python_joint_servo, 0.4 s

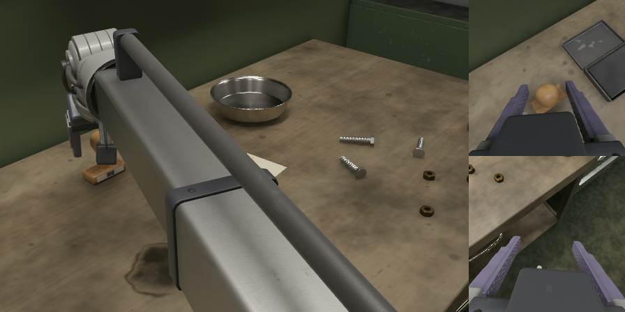R joints 0 76 76 0 -55 0, 739 -169 42, 57 0 -82, 0 -100 0, 80. L joints 21 177 218 4 -53 -6, 931 502 48, 59 17 -79, 28 -96 1, 57. Torso joints 648. Camera 157 346 475, 86 -5 -50, -6 -100 1
right.servo_j([0.000, 0.076, 0.076, 0.000, -0.960, 0.001])
right.gripper.move(0.080)
left.servo_j([0.375, 0.177, 0.218, 0.074, -0.918, -0.112])
left.gripper.move(0.057)
torso.move(0.648)

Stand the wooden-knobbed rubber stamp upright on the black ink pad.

right.servo_j([-0.001, 0.076, 0.076, -0.001, -0.961, 0.001])
left.gripper.move(0.010)
